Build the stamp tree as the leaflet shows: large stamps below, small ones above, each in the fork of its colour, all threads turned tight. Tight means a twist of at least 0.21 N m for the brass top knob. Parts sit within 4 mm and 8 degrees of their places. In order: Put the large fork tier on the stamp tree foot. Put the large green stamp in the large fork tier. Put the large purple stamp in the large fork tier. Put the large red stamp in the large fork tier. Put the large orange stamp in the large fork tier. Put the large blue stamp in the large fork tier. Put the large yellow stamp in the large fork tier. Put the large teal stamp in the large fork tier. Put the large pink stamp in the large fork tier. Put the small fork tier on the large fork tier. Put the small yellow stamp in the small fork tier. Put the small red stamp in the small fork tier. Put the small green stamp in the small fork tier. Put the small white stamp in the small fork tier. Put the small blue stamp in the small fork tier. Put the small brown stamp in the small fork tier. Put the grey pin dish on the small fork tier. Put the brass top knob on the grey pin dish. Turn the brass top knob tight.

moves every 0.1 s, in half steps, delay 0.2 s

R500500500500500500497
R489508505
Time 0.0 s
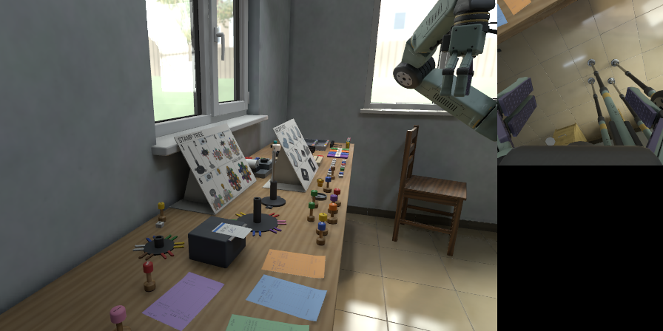C515 R622505432500600500570500572120e635486511

R470522514500500500490
R448538523
R429554530500502500489
R420562533e500530525
R416564535500500500489e508520525
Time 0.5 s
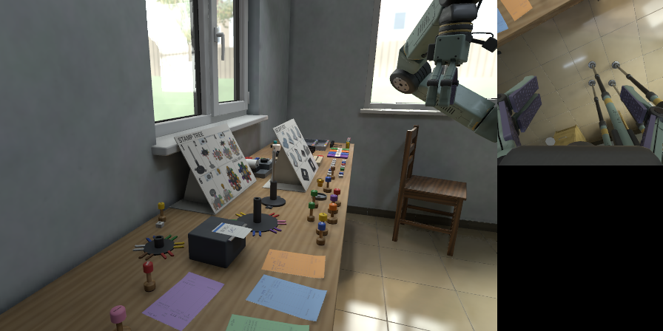C515 R612513437500600500570500571107e632493514

R415562538500500502500e501528520
R414562536500500502489e489538513
R412564536e497522511
R414564536500502502490e502510508
R415562538e495518503
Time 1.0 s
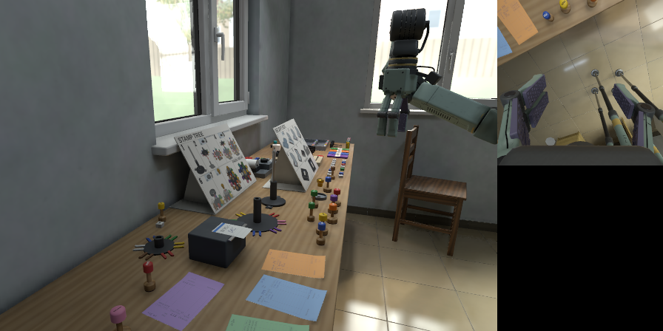C515 R588530446501600500570499571089e632500518

R413564538499502502489
R414564536
R414564534500500502489
R412564536
R414562536500500502490
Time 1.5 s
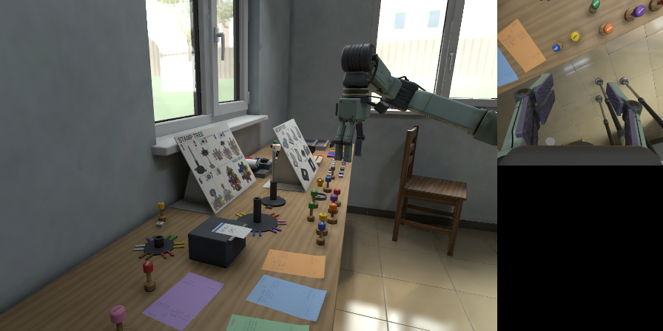C515 R563549457501600500571499570069e627508517

R414564536
R414564534501502504490
R412562536
R414560536500500502493
R429552528500500502500
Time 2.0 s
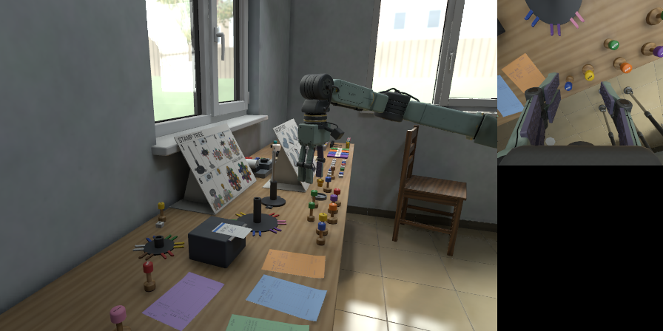C515 R540566467501600500572499570055e619518510

R446540522
R468520512
R487506505
hold
hold
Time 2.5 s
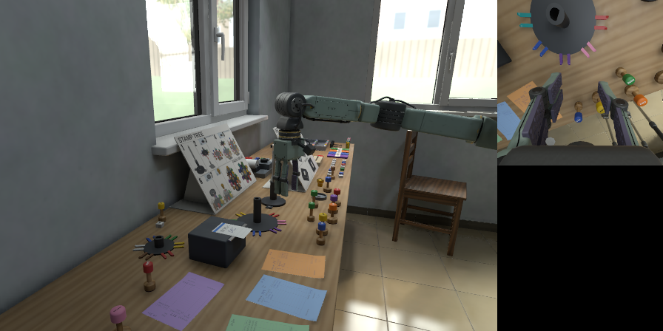C515 R530574471501600500572500570052e614523502

hold
hold
R500498498
hold
hold
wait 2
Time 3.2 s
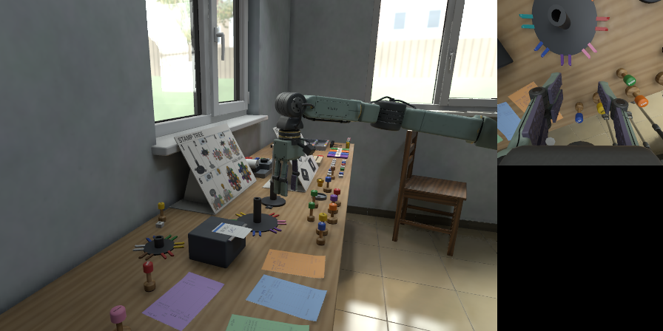C515 R530574470500600500572500570052e614522502

B503497503
B508492507
R498500500 B513486511
B518481516
B524477521
B528474524
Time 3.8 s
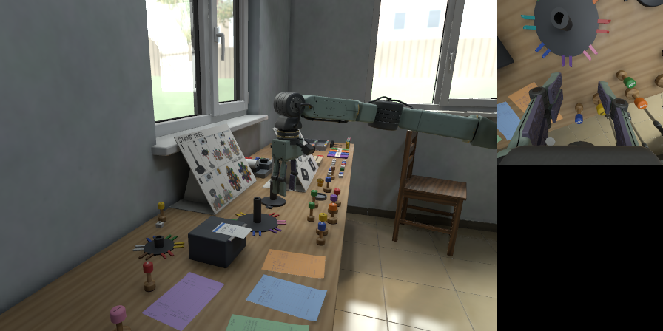C515 R528573471500600500570500572052e611522505

B531470526
B534466529
B538463533
B541461536
B542459537
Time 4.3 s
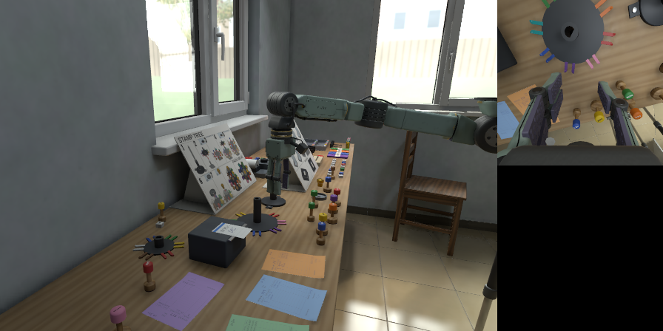C515 R523573473500600500562500579052e602522516

B543458537
B542459536
B543459537
B542461536
B539463533
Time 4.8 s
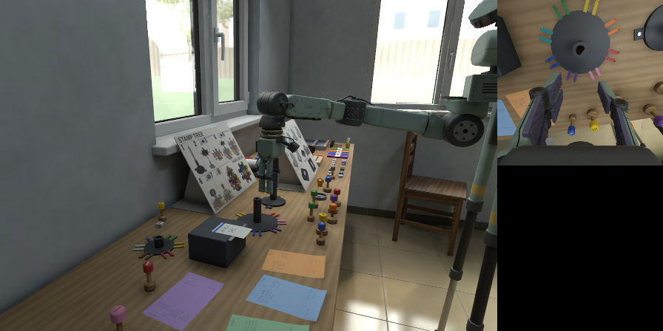C515 R515573476500600500549500587052e588522529

B536465531
B533468529
B530470527
B526474522
B521479518
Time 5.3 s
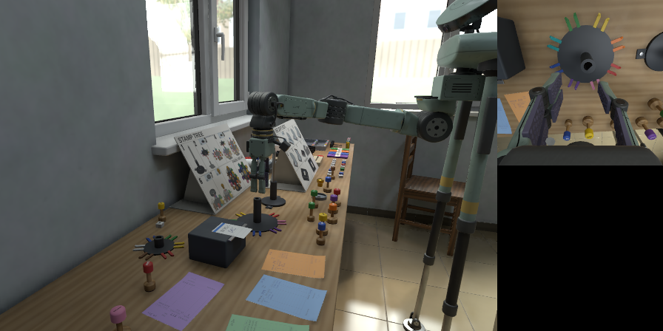C515 R509574477500600500539500592052e575522538

B516484514
B511489510
B506494506
hold
hold
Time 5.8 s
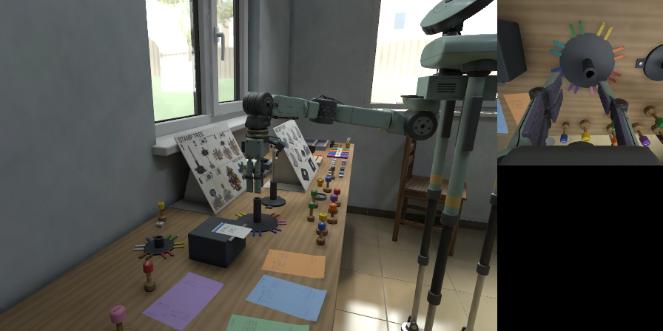C515 R507573477500600500535500594052e570522541

hold
hold
hold
R501516514500500500491
R503534528500500500488
R501548529
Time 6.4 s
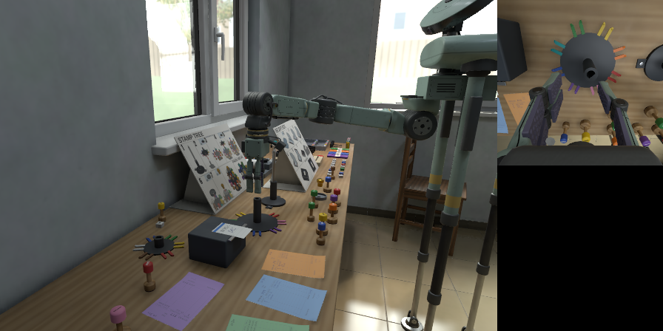C515 R507574477500600500535500594052e570523542

R500552516
R500552506
R500550502
R500546500
R500540500
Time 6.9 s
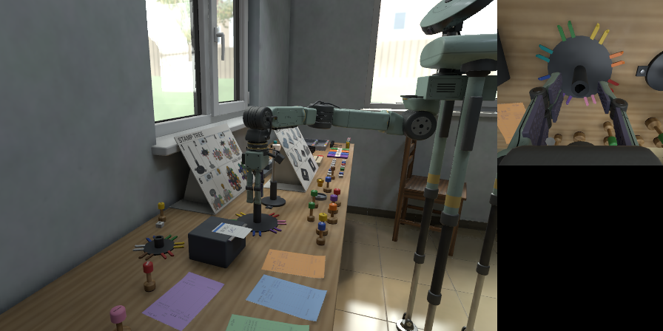C515 R507587482500600500535500594045e569530547

R500524500
hold
hold
R500498500500500500460
hold
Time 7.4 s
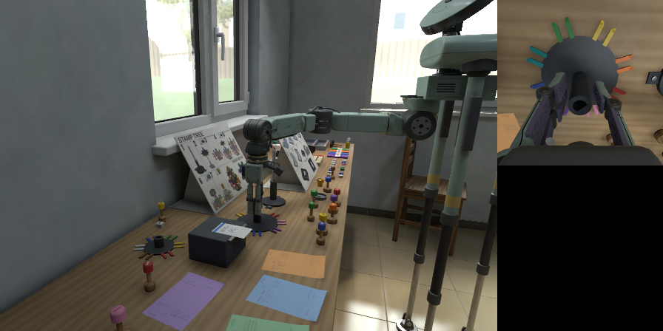C515 R507594482500600500535500594040e569532548

hold
hold
hold
hold
hold
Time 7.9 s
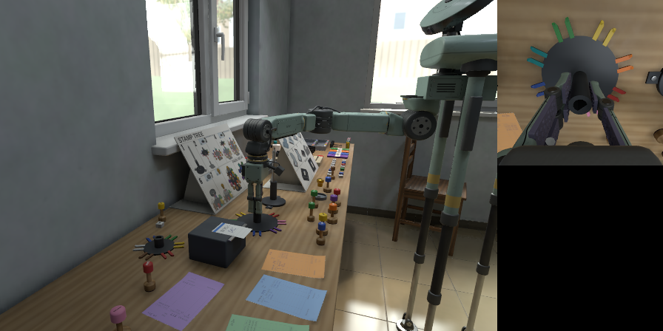C515 R507593482500600500535500594025e569532548

hold
R500496500
R500478500
R500456500
R500432500
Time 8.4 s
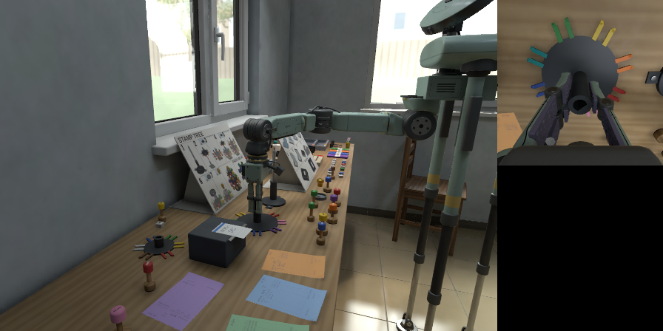C515 R507592482500600500535500594025e569531548

R500420502
R499420504500504500500
R499430511500506500500
R496438517500508500500
R494442524500512500500
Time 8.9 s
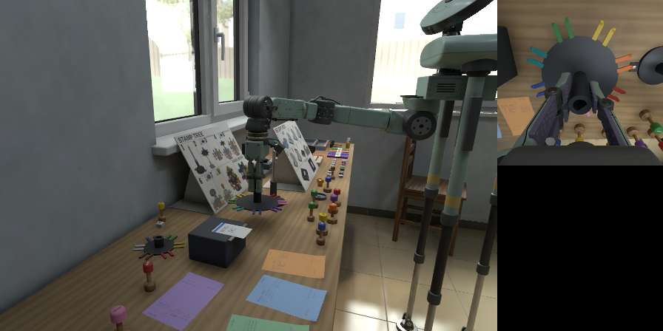C515 R507573483500600500537500593025e570522547

R491444531500518500500
R490450535500520500500
R491454539500522500500
R490458544500524500500
R488454552500528500500
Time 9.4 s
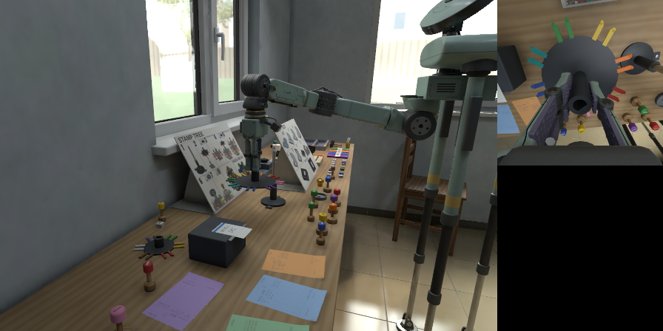C515 R505558491500600500552500585025e572515550

R485450562500532500500
R483446564500534500500
R485446564502536500500
R485448562502536500500
R486452557500532500500
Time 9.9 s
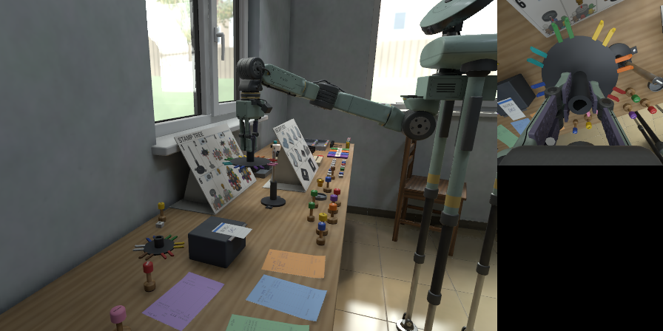C515 R501545507500600500575500566025e574508555

R489462546500524500500
R493474531500516500500
R496486516502510500500
hold
hold
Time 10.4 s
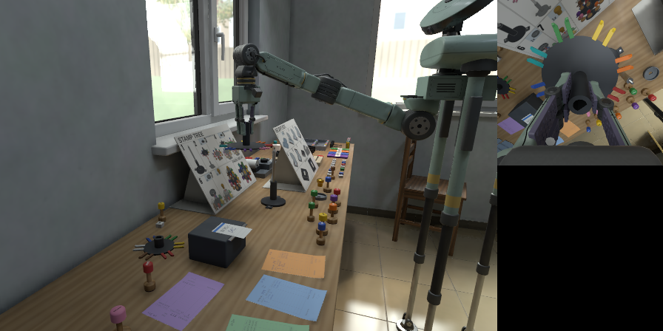C515 R498536518500600500587500549025e576503554

hold
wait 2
R502502500
hold
R500500500
hold
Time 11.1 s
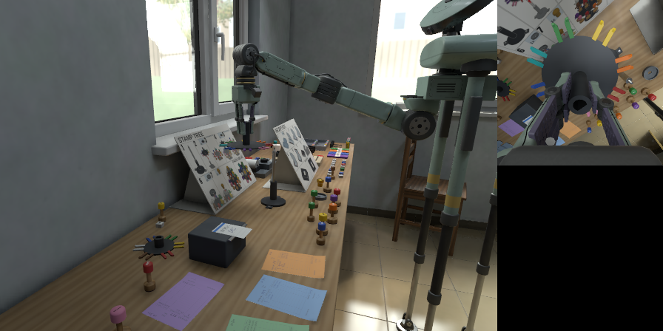C515 R498536518500600500587499549025e576504555

hold
R520498507
R543498514
R564498523498500500500
R574498525
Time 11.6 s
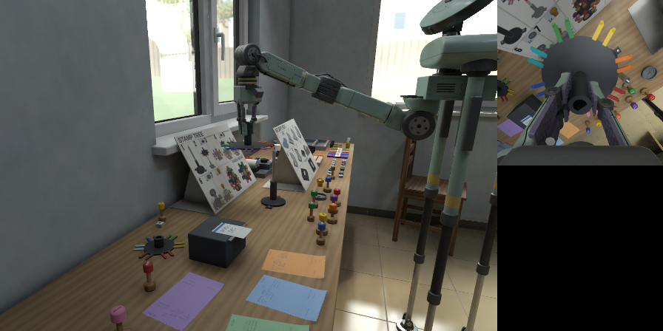C515 R502536519500600501587500549025e577503562

R574498525
R572500523
R561504522
R545510515
R524518506
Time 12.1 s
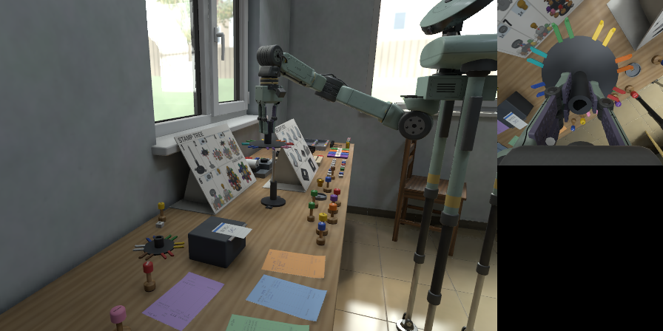C515 R521537526499600500587501549025e586503583

R509524502
R500522502
R498516500
R500514500
R500512500
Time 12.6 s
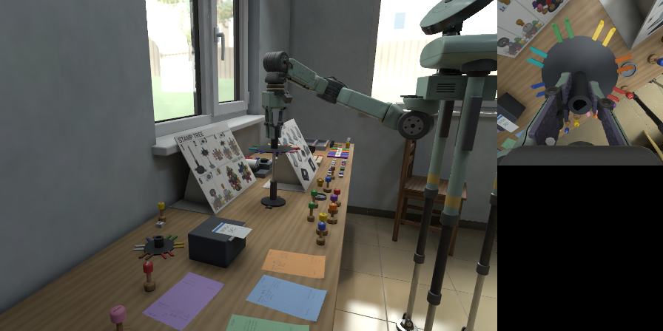C515 R524542527500600500587500549025e587505587

R500506500
hold
hold
R500516500
R500536500
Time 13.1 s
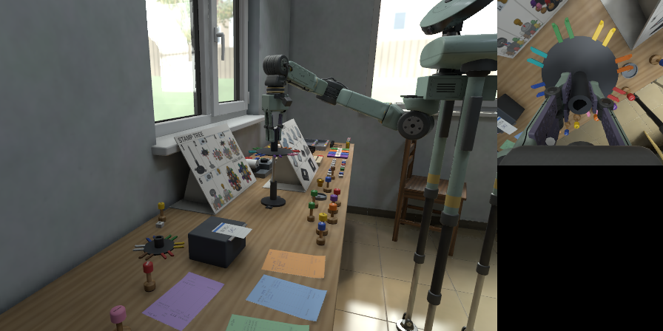C515 R524544527500600500587500549025e587506587

R500548500
R500550500
R500552500
R500554500
R500552500
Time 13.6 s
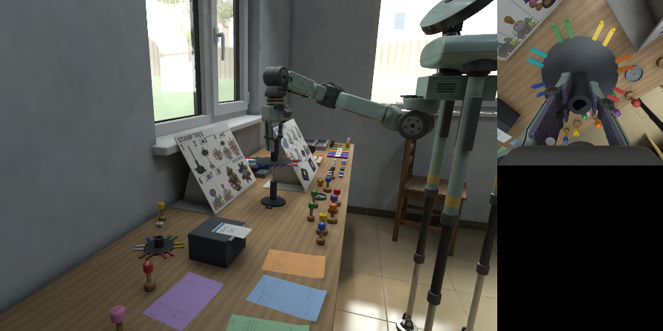C515 R524556527500600500587500549025e587512590

R500550500
R500550500
R500544500
R500532500
R500518500
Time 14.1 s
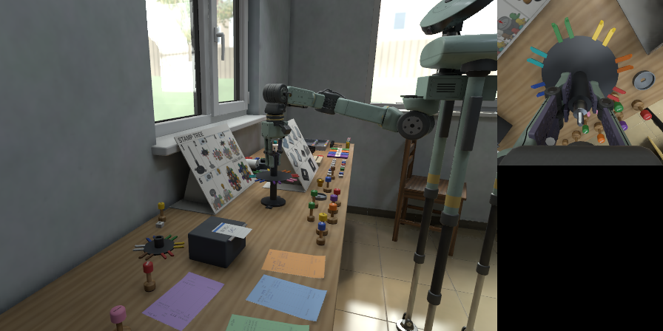C515 R524571527500600500587500549025e586519592

R500508500
hold
hold
R500502500500500500515
hold
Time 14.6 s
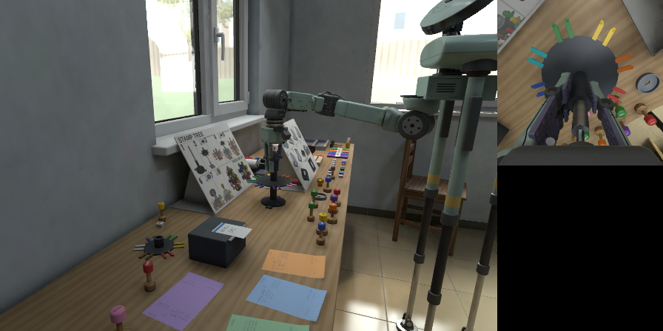C515 R524572527500600500587500549025e586520592

hold
hold
hold
hold
R500488500e497500497
R500468500e499492496
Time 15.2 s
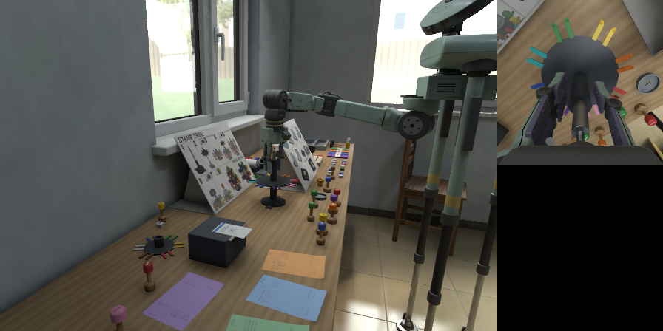C515 R524573527500600500587500549040e586520592

R500446500
R500426498
R501420498500502500500
R504430493500504500500
R505446488500506500500
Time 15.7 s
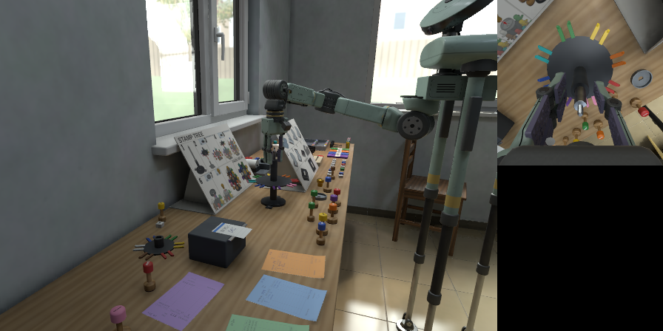C515 R524557527500600500587500548040e587513590

R508460483502508500500
R511474477500510500500
R514484472500512500500
R516496473500514500503
R519506477500514500500
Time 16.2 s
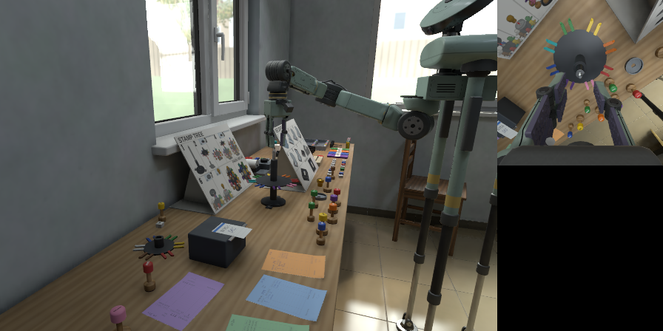C515 R526548522500600500591500542040e586507586

R524514480500516500503
R529522483500520500500
R534530487500522500500
R539538492500524498500
R546546493500528498504
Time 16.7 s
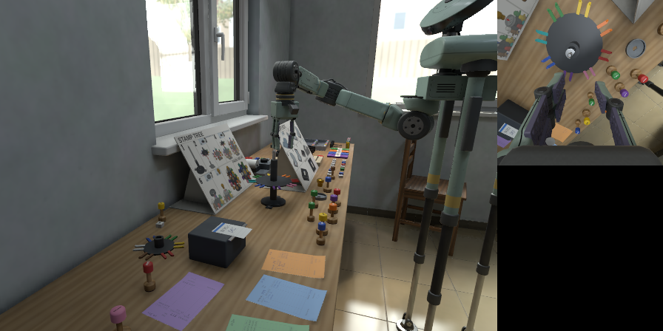C515 R533551517500600500596500527043e587507588

R552552495500532500500
R557558498500532500500
R560562501498534500500
R559564504498534499503
R558562502500534498500
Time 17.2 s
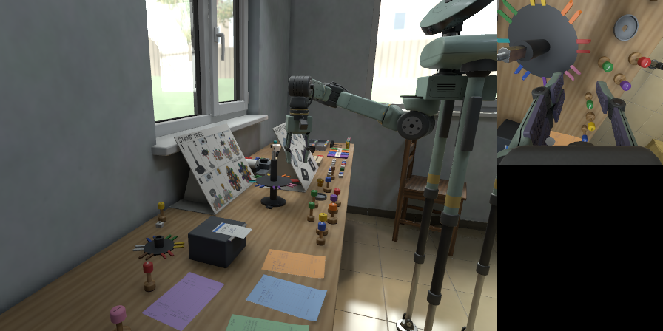C515 R547565515500600500600501499047e591511595

R550552502500528500500
R537538501500520500500
R521524503500514498500
R508510500
hold
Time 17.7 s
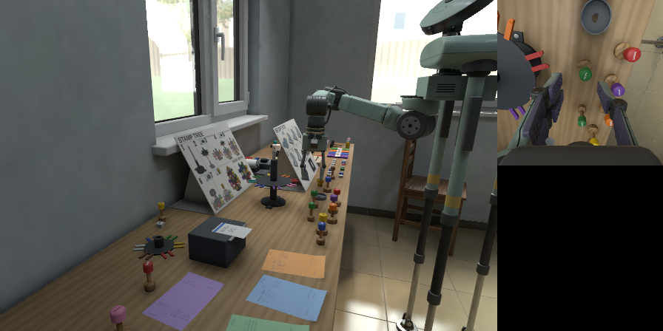C515 R560579516500600500597500474050e594514600

hold
hold
R500516500500500500494
R501532498500500500489
R503542497
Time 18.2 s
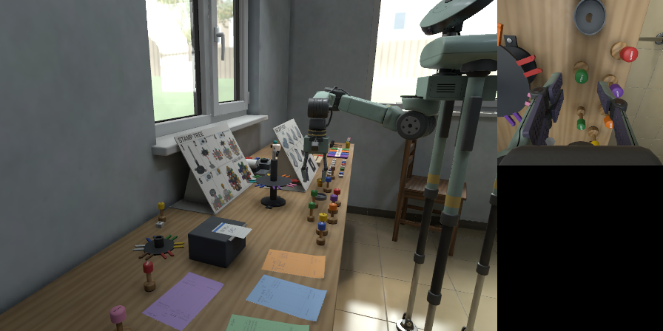C515 R560580516500600500596500472050e594514600

R501544498
R502542500
R502532500
R500516500
hold
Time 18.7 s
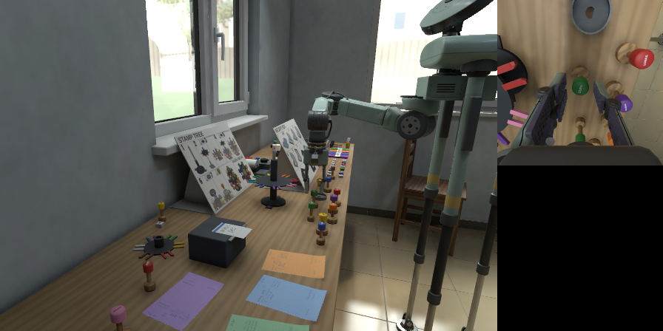C515 R561591516500600500596500472039e593519600

hold
R500500500500500500461
hold
hold
hold
hold
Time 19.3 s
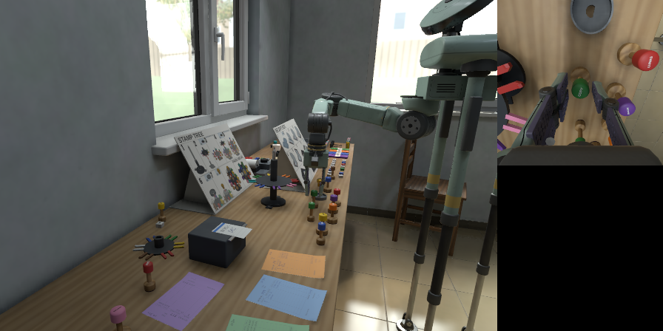C515 R561592516500600500596500473024e593520600

hold
hold
hold
R500496500
R500476500
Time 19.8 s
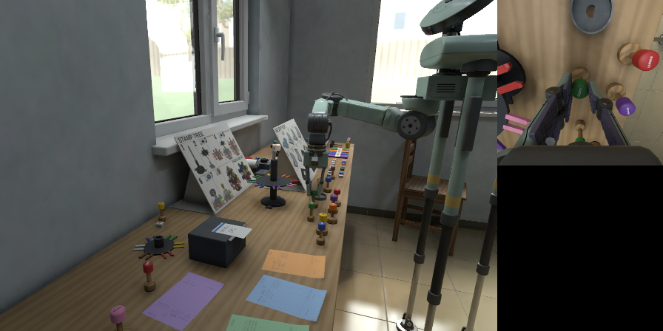C515 R561592516500600500596500473023e593520600

R500454502
R500436502
R500426500e508472500
R495432503
R490442509500500500500
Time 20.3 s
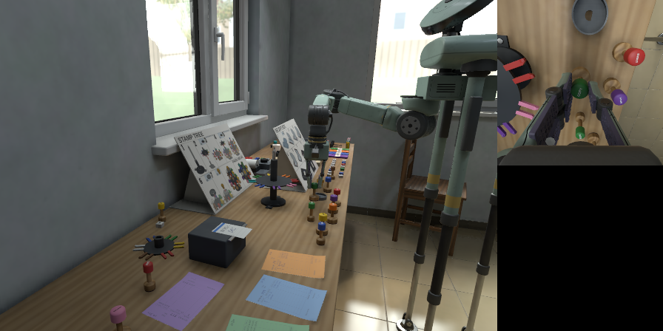C515 R561581516500600500596500473023e594514600

R485452514
R482462519
R475470525
R469476531
R464482536
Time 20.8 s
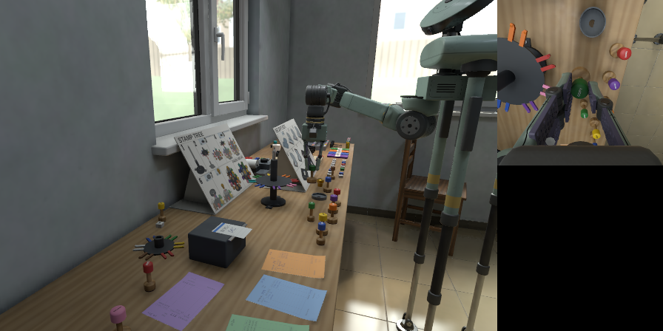C515 R556566520500600500596500473023e597509601

R457488544
R450494548
R442496550
R437496547
R435496543
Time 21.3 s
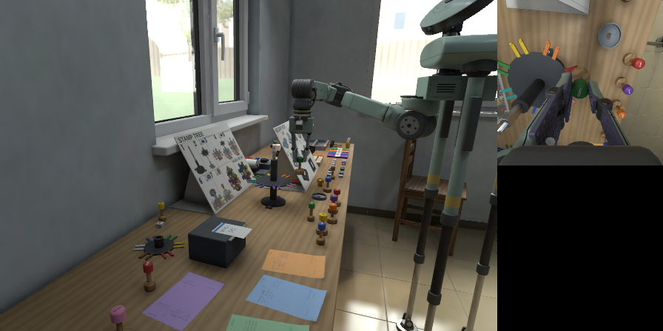C515 R545563531500600499596500473023e599510603

R429496538
R426496533
R420496528
R416496525
R409494523
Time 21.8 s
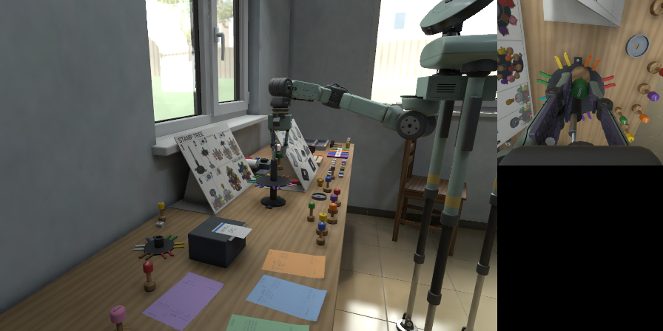C515 R526562541501600499596499473023e593512598

R408494521
R425496515
R447498509
R472498505
hold
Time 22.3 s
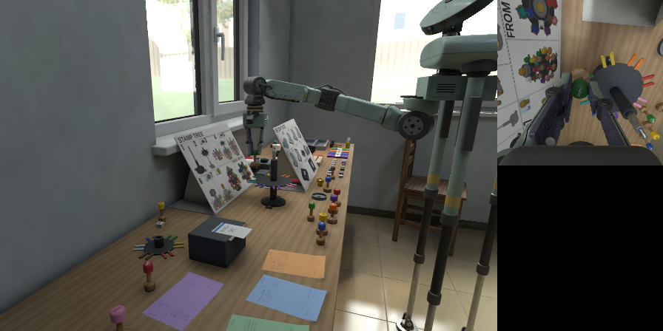C515 R503561547501600499596499473023e584513585

hold
hold
R500500498
hold
R500500498
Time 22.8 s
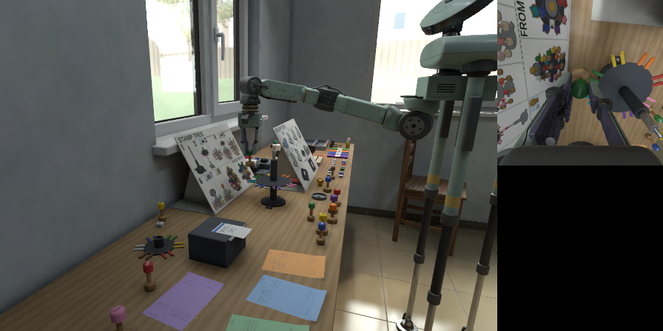C515 R502561547500600500596500473023e583513584

R500500498
hold
hold
R501520498
R501544498
R503560497
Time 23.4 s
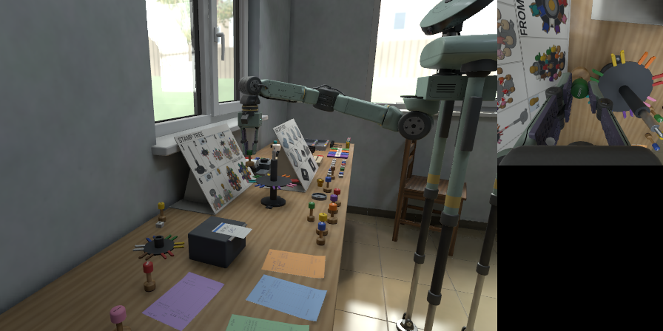C515 R502561546500600500596500473023e583514584

R505562497
R513550493
R517532485
R520518481
R522514480
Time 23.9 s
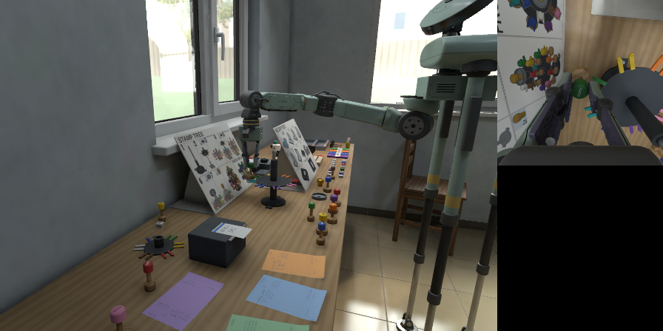C515 R504575545500600500596500473023e584520588

R522514482
R520514483
R515516486
R508516492
R503510497
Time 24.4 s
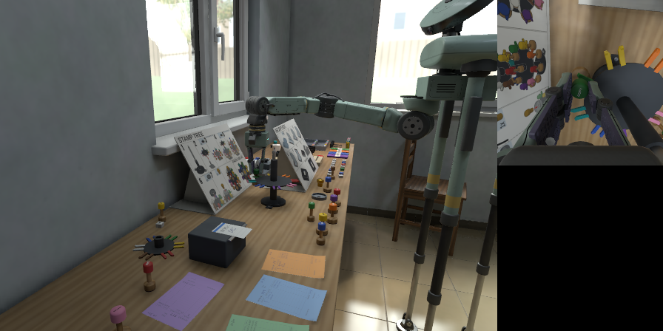C515 R509579540500600500596500473023e585521590

hold
hold
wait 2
R500500502
hold
hold
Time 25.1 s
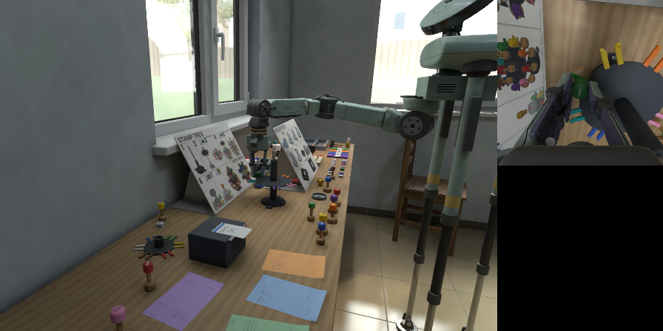C515 R510581540500600500596500473023e585522590

hold
R500500500500500500511
hold
hold
hold
hold
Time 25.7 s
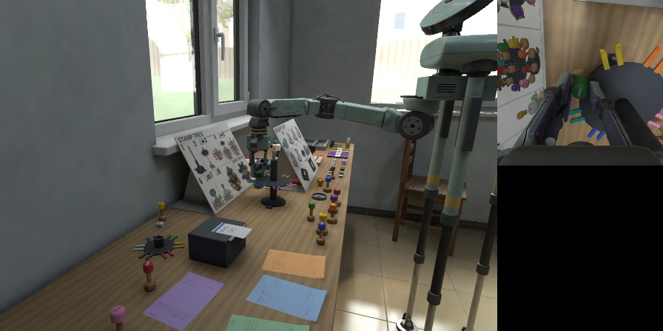C515 R510581540500600500596500473033e585522591

hold
R500488500
R500468500
R504456499
R512458499
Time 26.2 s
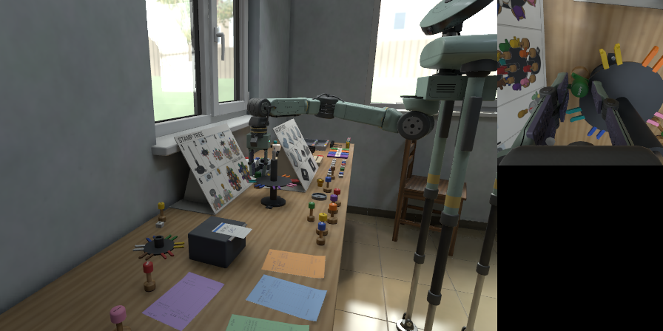C515 R510578540500600500596500473034e585520590

R522466499
R536480497500502500500
R556490494500504500504
R572496492
R581498488500504498505
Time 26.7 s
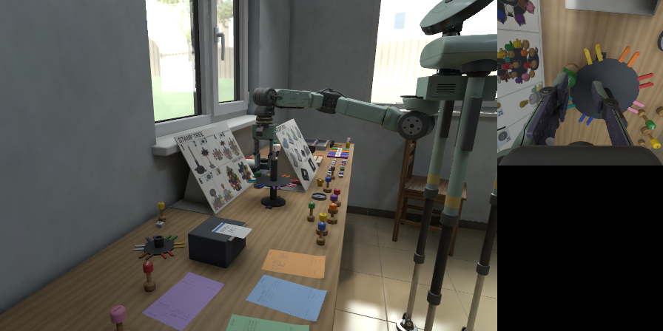C515 R519571539499600500596501471035e590516595

R584500481500504498500
R586502474500504498500
R588502465500504498500e522498521
R583500461500506498504
R572502459
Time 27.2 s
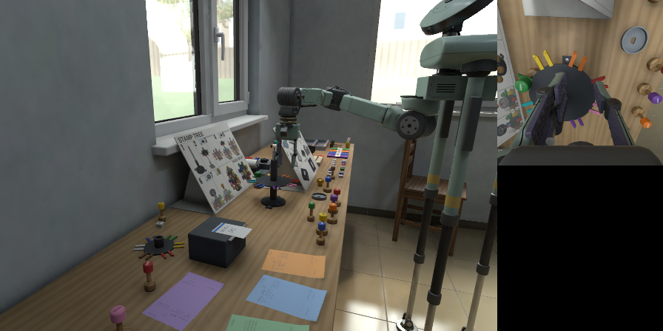C515 R544570532499600500595501467040e598514604

R565506457500504498503
R564510453500504498500
R561512448500504498500
R562516441500504498500
R560522435500504498504
